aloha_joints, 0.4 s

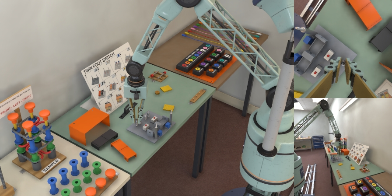R joints -22 42 114 -1 25 -96, 680 267 69, 0 -1 -100, 87 49 0, 14. Torso joints 154. Base. Camera -326 1623 1443, 46 -66 -59, -82 -57 1
[-0.393, 0.729, 1.982, -0.014, 0.431, -1.679, 0.08, 0.154, 0.000, 0.000, 0.000]

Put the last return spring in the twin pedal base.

[-0.389, 0.734, 1.987, -0.008, 0.421, -1.688, 0.07, 0.154, 0.000, 0.000, 0.000]
